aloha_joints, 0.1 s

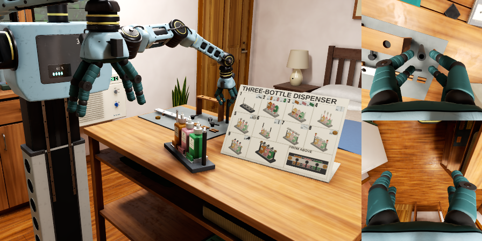R joints 114 21 -101 64 -69 98 132, 555 -125 383, 0 0 -100, 0 100 0, 112, tips 19 -66 131, 19 66 131, -19 66 131, -19 -66 131. L joints 56 107 -110 47 -49 53 -56, 70 819 126, -5 18 -98, 97 26 0, 28, tips 18 22 131, 19 -22 131, -19 -22 131, -19 22 131. Torso joints 798. Base. Camera 1116 -442 548, -70 64 -31, 67 74 1
[0.973, 1.864, -1.920, 0.824, -0.848, 0.927, -0.970, 0.25, 0.018, 0.022, 0.131, 0.019, -0.022, 0.131, -0.019, -0.022, 0.131, -0.019, 0.022, 0.131, 1.995, 0.372, -1.761, 1.122, -1.203, 1.713, 2.311, 1.00, 0.019, -0.066, 0.131, 0.019, 0.066, 0.131, -0.019, 0.066, 0.131, -0.019, -0.066, 0.131, 0.798, 0.000, 0.000, 0.000]

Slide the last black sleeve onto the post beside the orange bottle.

[0.969, 1.867, -1.915, 0.831, -0.853, 0.924, -0.964, 0.15, 0.018, 0.019, 0.130, 0.019, -0.017, 0.130, -0.019, -0.017, 0.130, -0.019, 0.017, 0.130, 1.995, 0.372, -1.761, 1.122, -1.203, 1.713, 2.311, 1.00, 0.019, -0.066, 0.131, 0.019, 0.066, 0.131, -0.019, 0.066, 0.131, -0.019, -0.066, 0.131, 0.798, 0.000, 0.000, 0.000]
